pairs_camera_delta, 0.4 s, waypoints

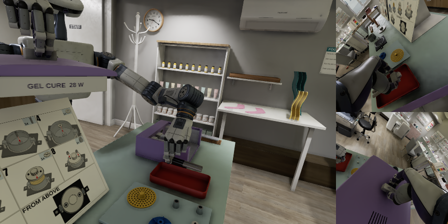R -275 -134 410, -9 96 27, 70 26 -67, 12, tips 14 33 124, 22 59 125, 5 60 125, -10 43 56, -22 42 51. L 9 153 632, -9 96 28, 38 -22 90, 12, tips 16 -27 124, 15 -65 125, 7 -45 63, -10 -43 55, -22 -42 51. Base. Camera 1199, 9 -96 -27

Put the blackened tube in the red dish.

R: position x=+0 y=-1 z=+0 rotation rx=+0.0 ry=+0.6 rz=+0.1 grip=-12 thumb thumb_x=+3 thumb_y=+27 thumb_z=-11 index index_x=-2 index_y=-16 index_z=-7 middle middle_x=+0 middle_y=-13 middle_z=-7 ring ring_x=+0 ring_y=+0 ring_z=+0 little little_x=+0 little_y=+0 little_z=+0 | L: position x=-1 y=+12 z=+4 rotation rx=-0.5 ry=-1.0 rz=-0.3 grip=-12 thumb thumb_x=+1 thumb_y=-26 thumb_z=-9 index index_x=+4 index_y=+25 index_z=-10 middle middle_x=+0 middle_y=+0 middle_z=+0 ring ring_x=+0 ring_y=+0 ring_z=+0 little little_x=+0 little_y=+0 little_z=+0 | base forward=+0 left=+0 turn_left=-0.1
